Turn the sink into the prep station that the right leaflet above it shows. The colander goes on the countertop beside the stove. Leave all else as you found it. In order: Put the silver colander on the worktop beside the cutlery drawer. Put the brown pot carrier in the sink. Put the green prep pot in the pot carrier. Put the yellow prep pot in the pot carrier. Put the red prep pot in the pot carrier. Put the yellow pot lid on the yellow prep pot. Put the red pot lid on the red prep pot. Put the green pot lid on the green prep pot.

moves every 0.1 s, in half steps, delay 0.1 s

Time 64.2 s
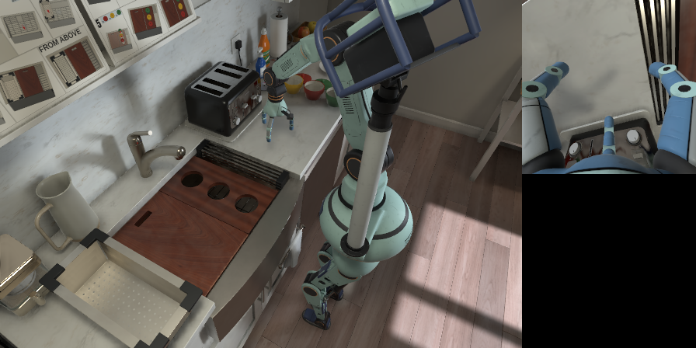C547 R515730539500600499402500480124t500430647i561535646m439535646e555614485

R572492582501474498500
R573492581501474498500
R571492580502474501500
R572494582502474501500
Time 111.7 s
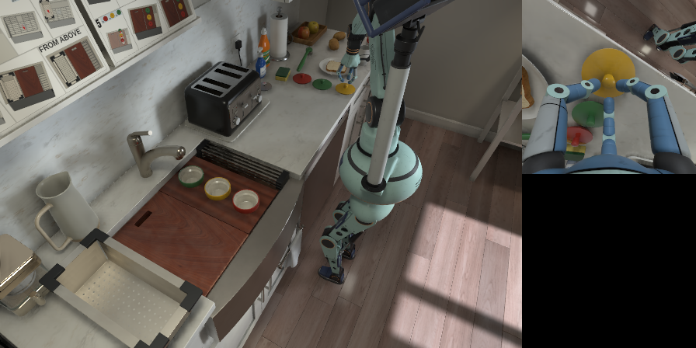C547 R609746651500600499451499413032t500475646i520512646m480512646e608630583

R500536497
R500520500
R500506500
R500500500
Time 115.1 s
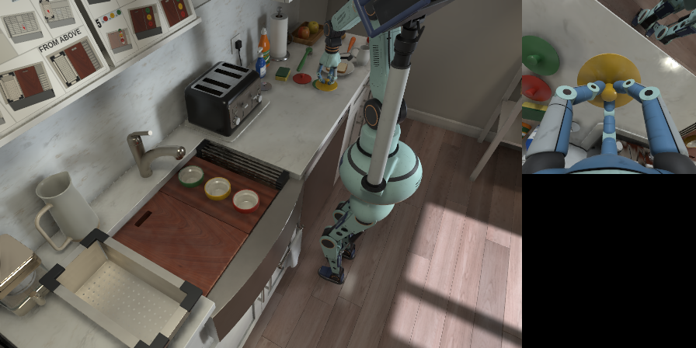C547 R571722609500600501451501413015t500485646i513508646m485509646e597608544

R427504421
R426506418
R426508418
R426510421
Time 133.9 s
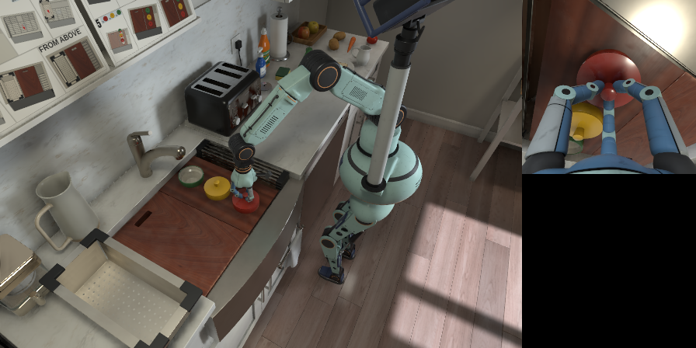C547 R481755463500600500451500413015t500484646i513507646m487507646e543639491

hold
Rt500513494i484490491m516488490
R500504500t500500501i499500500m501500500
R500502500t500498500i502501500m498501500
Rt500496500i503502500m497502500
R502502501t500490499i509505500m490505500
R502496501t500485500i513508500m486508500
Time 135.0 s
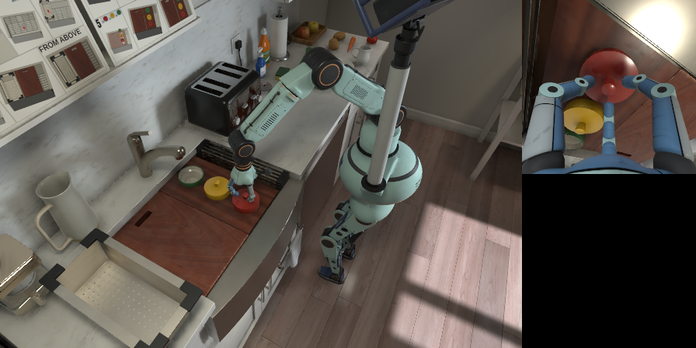C547 R481747464500600500451500413048t500469646i527515646m471517646e547634493

R528440557m502499500
R540470585
R545488599
R545494599
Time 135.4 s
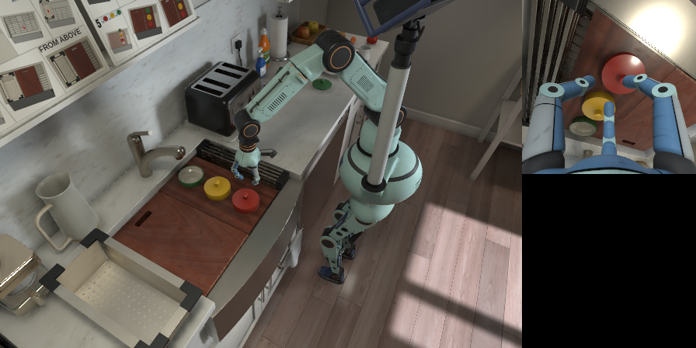C547 R488736478499600500451499413046t500469646i527516646m473516646e556624503

R546496597
R548496598
R548496598
R546494597
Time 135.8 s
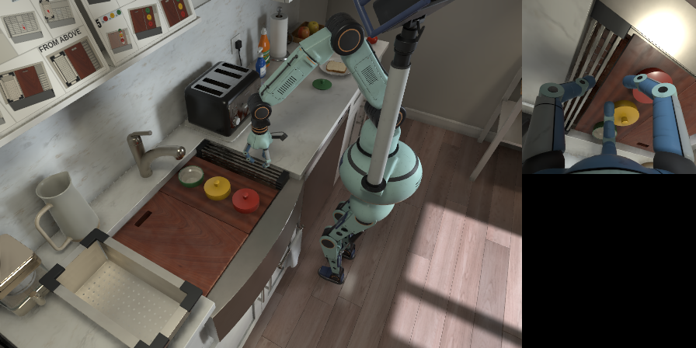C547 R498736499499600499451499413046t500469646i527516646m473516646e564617513

R547494600
R545496599
R545496599
R547496600
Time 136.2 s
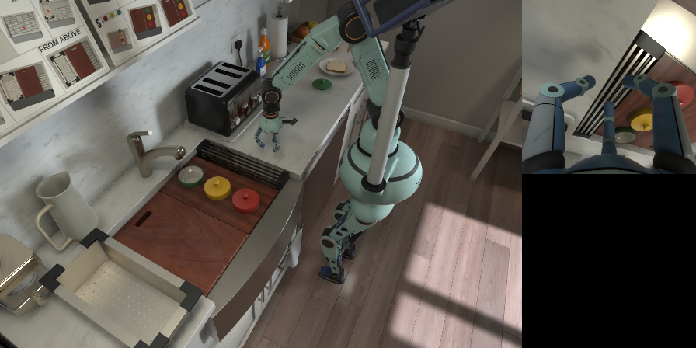C547 R508735520500600499451499413046t500469646i527516646m473516646e572612522

R548496598
R546496597
R545496599
R545496599
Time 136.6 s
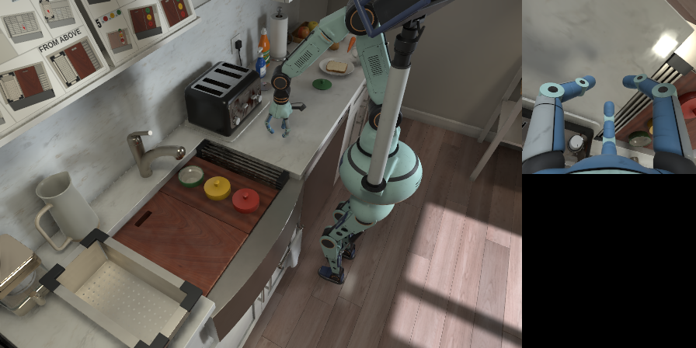C547 R519734542499600499451499413046t500469646i527516646m473516646e579610528

R545496599501500498500
R545494599
R544496600
R545496599
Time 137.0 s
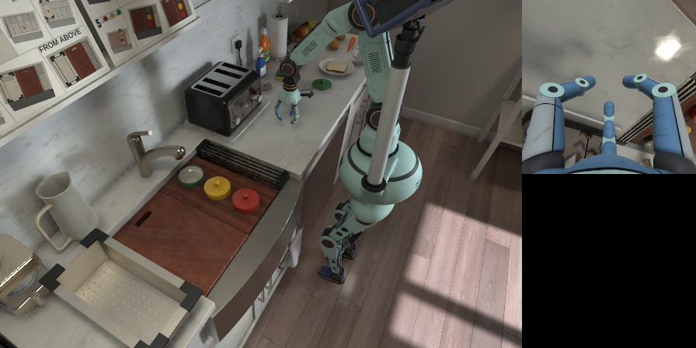C547 R529733563500600499451499413046t500469646i527516646m473516646e583610535

R545496599
R545496599
R544496600
R544498600
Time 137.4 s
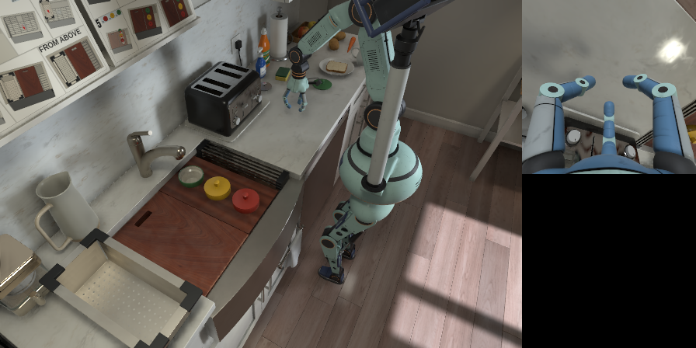C547 R539732584500600499451499413046t500469646i527516646m473516646e585611542

R546498601
R546498601
R546498601
R546498601500500500500
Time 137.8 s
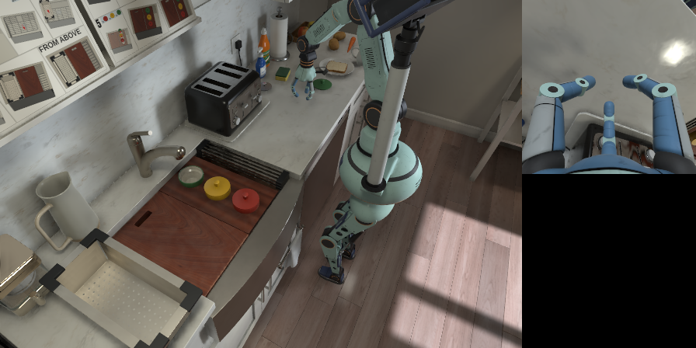C547 R549731606500600499451499413046t500469646i527516646m473516646e587614552

R546500601
R545500599
R545500599
R547500600
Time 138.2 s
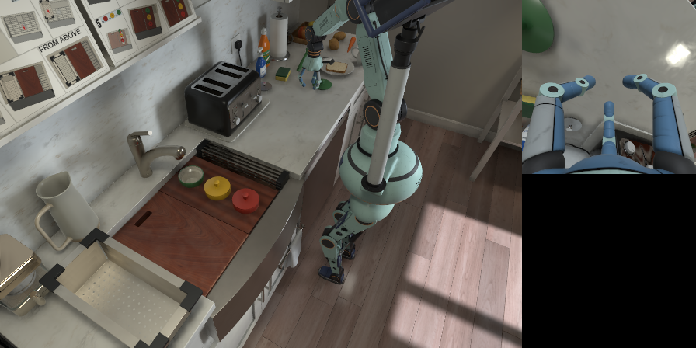C547 R560731627500600499451499413046t500469646i527516646m473516646e588620564

R546502601
R546502601
R543502592
R540500582
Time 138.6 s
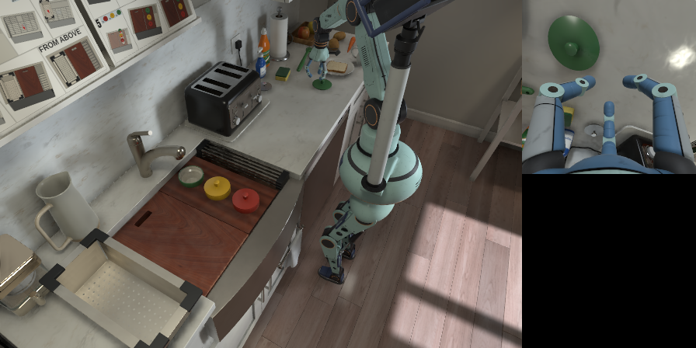C547 R570731649500600499451499413046t500469646i527516646m473516646e591629578

R531500566
R521502547
R510500524
hold
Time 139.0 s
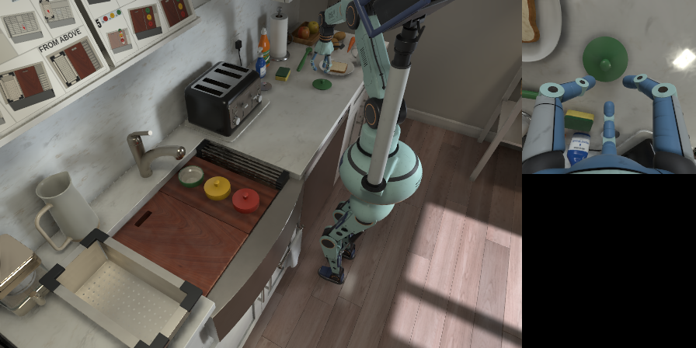C547 R576731661500600499451499413046t500469646i527516646m473516646e593635584

hold
hold
hold
R506518499t500504500i497498500m504498500
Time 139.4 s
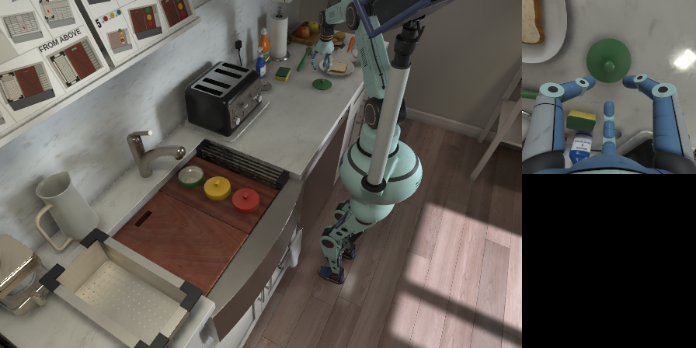C547 R576731662500600500451500413046t500469646i527516646m473516646e593635584

R513536499
R514552500t500504500i497498500m504498500
R510558500t500501500i499500500m501499500
R506554499t500505499i493496498m507496498
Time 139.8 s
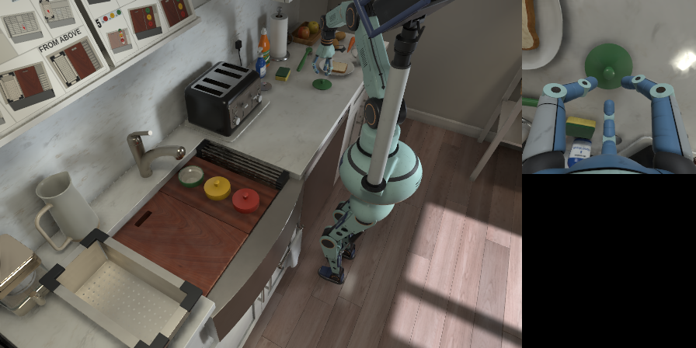C547 R578739662500600499451500413038t500473646i524514646m477514646e594638587

R501546498t500501500i498499500m500499500
R500538500t500505499i494497499m506496498
R500530500t500498501i501501501m498501501
R500516500
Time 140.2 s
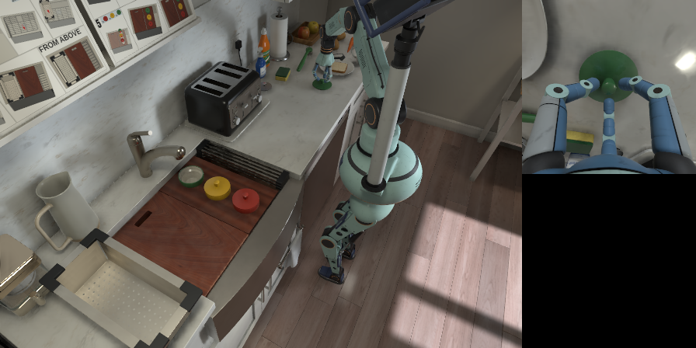C547 R579749662500600499451500413030t500477646i520512645m481511645e593642590

hold
Rt500499500i502501501
R500500500
Rt500505500i497498500m504498500
Ri496497500
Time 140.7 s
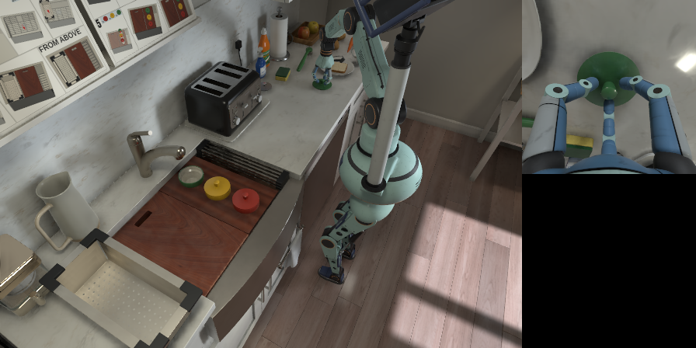C547 R579750662500600500451500413035t500474646i522513647m478512646e593642590

Rt500505500m504498500
Rt500505500i496498500m504498500
Rt500505500i496498500m504498500
Rt500505500i496498500m504498500
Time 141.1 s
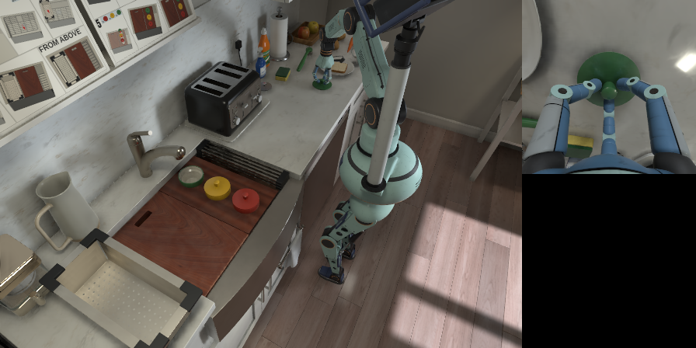C547 R579750662500600500451500413023t500481647i518510647m483510647e593642590

Rt500500499i496498500m504497500
Rt500505498i495497498m505497498
Rt500515493i483490490m517490490
Rt500524487i472484480m527484480
Rt500526485i469482476m530482476
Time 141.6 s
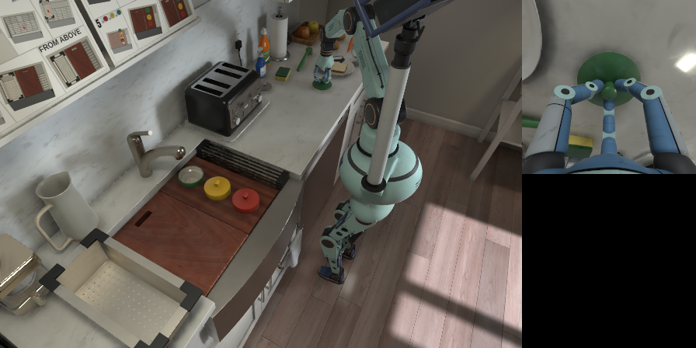C547 R579751662500600500451500413017t500484646i515509646m486508646e593642590

hold
Rt500524485i471482477m529483477
hold
hold
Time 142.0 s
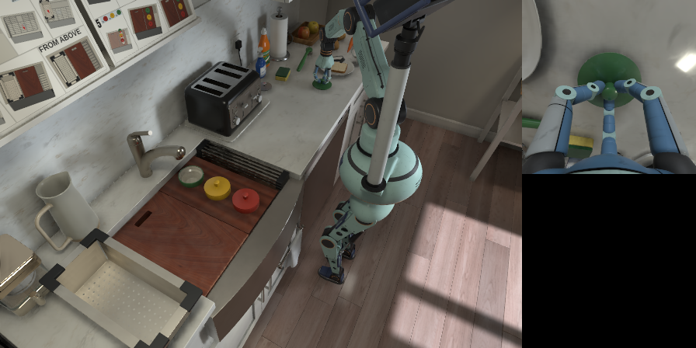C547 R579751662500600500451500413015t500485646i514509646m487508646e593642590

R500474500
R496448495
R483434476
R466438451
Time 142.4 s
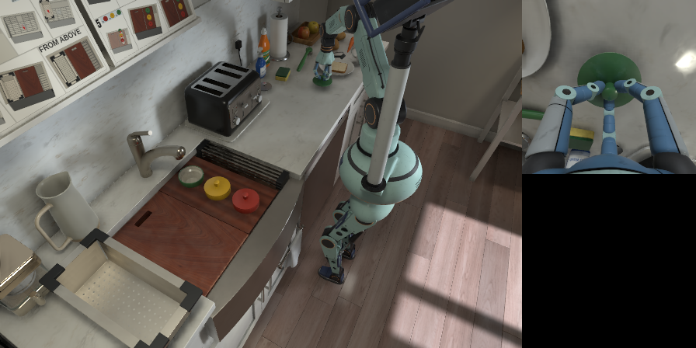C547 R577742659500600500451500413015t500485646i514509646m487508646e593637586

R450460430
R440486415
R435498409
R436498407
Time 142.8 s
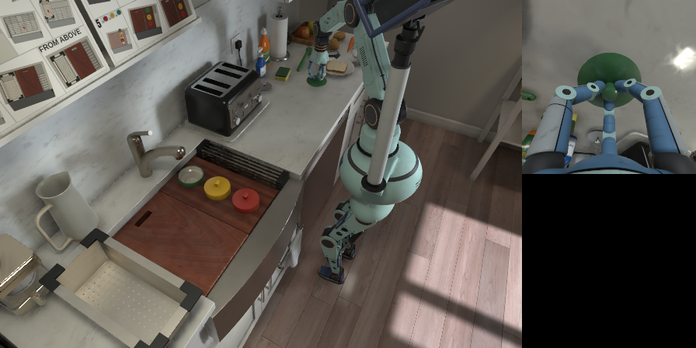C547 R565737642500600500451500413015t500485646i514509646m487508646e588627574

R436498407t500523486i471481476
R435498409
R436500407
R437500409
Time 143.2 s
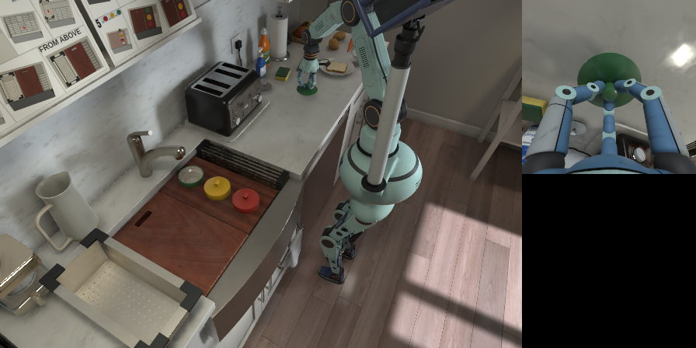C547 R551737622500600500451500413015t500485646i514509646m487508646e583621563

R435500409
R435500409
R436500407
R436500407
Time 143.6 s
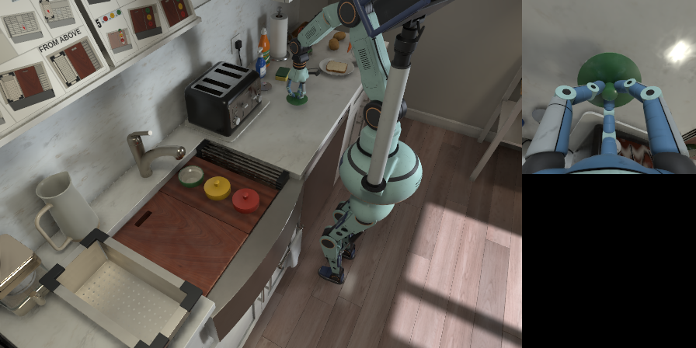C547 R537737602500600500451500413015t500485646i514509646m487508646e579617553

R435500409
R436502410500500500500i472480477m529484477
R435502409
R435502409
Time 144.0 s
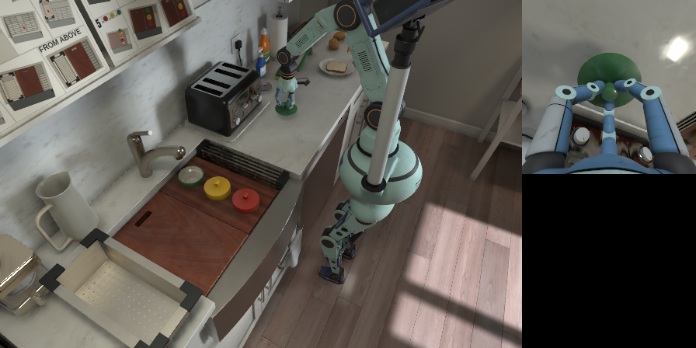C547 R522737582501600501451501413015t500485646i514509646m487508645e573616545

R436502410
R436502410
R436502407
R435502409
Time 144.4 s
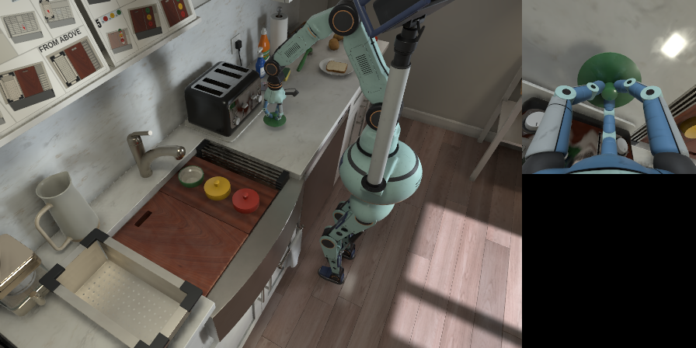C547 R508738562501600501451501413015t500485646i514508646m487508645e567618537

R435502409
R433502408
R435502409
R436502410
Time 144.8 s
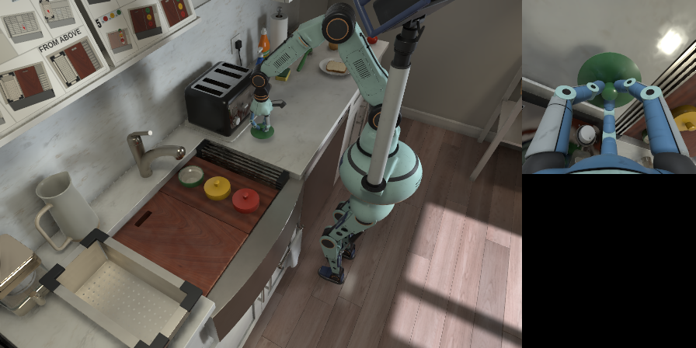C547 R494738543500600500451501413015t500485646i514508646m487508645e559621530

R438502414
R444502423
R457502440
R468502455
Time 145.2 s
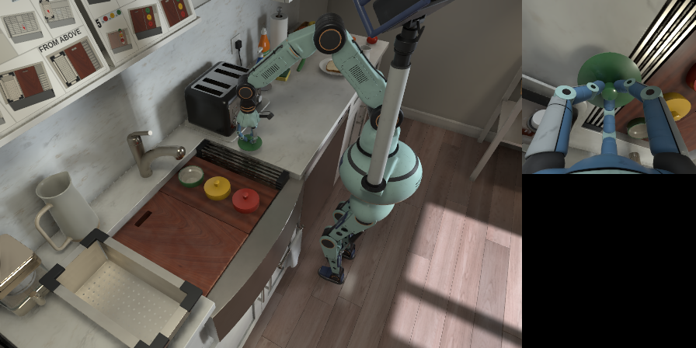C547 R482739526500600500451500413015t500485646i514508646m487508645e552626523

R483500478
R495498494
hold
hold
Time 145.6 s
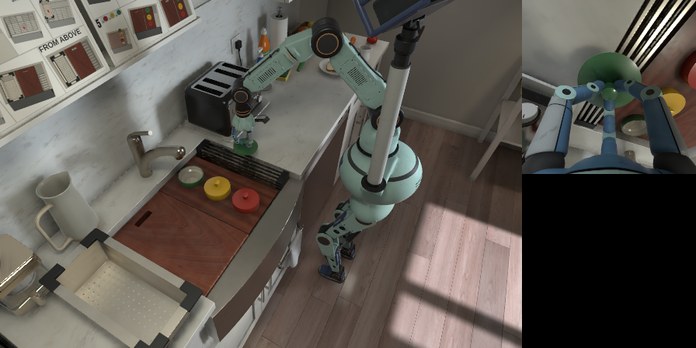C547 R480739523500600500451500413015t500485646i514508646m487508645e551627521

B500501500
B499505500
R500500500 B499511500
Ri471480476m528483478 B498517500
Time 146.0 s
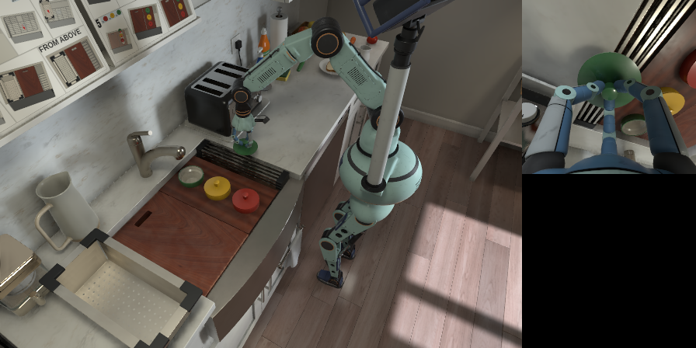C547 R479739521500600499451499413015t500485646i514508646m487508645e550627520

B498522500
B497526500
B497529500
B497532500
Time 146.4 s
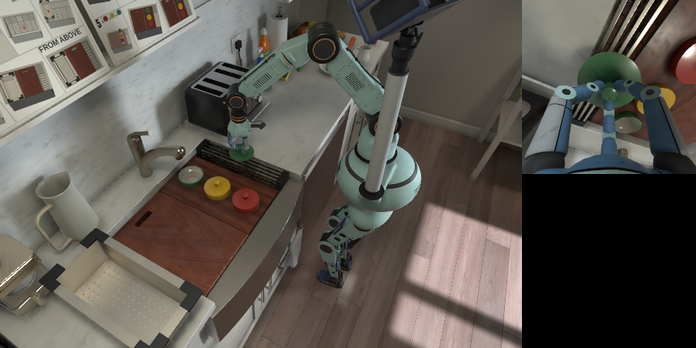C547 R475739511500600500451500413015t500485646i514508646m487508645e545627510

B497534500
B496535500
B496536500
B496536500
